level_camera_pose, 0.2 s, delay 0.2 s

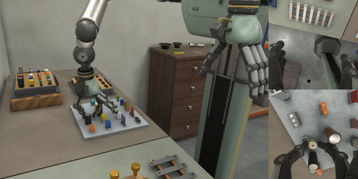R -162 408 765, 4 100 1, 99 -4 17, 18, tips 0 -20 145, 23 103 129, 0 16 147, -23 103 129. L 229 161 491, 1 100 0, -55 1 84, 126, tips 0 76 145, 23 -74 147, 0 -74 147, -23 -74 147. Base. Camera 433, 1 37 93, 100 -3 0
R460602441504600501599496517018t500500500i500500500m500500500r500500500 L557540373501600500445501584126t500500500i500500500m500500500r500500500 B500500500

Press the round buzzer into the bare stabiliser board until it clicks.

R460595442505600501598495517000t500524488i500493506m500463477r500493506 L557540373501600499445501584126
